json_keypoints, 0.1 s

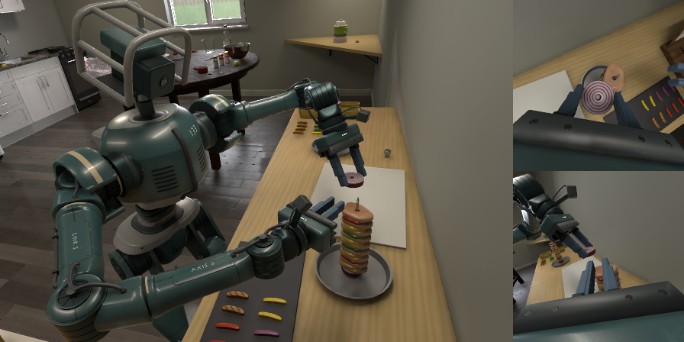R 529 66 283, 16 99 -3, 99 -16 -1, 14. L 510 209 272, 48 -15 -87, -32 -95 -1, 55. Base. Camera 764 -464 704, -56 67 -50, 80 60 -9
{"right": {"points": [509.8, -52.3, 286.3, 512.1, 68.9, 282.9, 545.9, 63.4, 282.7]}, "left": {"points": [452.9, 227.0, 375.5, 498.0, 173.1, 271.2, 522.1, 244.2, 271.9]}, "base": [0.0, 0.0, 0.000]}

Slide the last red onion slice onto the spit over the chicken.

{"right": {"points": [509.7, -52.1, 286.1, 512.1, 69.1, 282.7, 545.8, 63.6, 282.5]}, "left": {"points": [452.2, 221.7, 378.3, 496.1, 166.3, 274.5, 521.5, 235.6, 274.6]}, "base": [-0.1, 0.0, 0.000]}
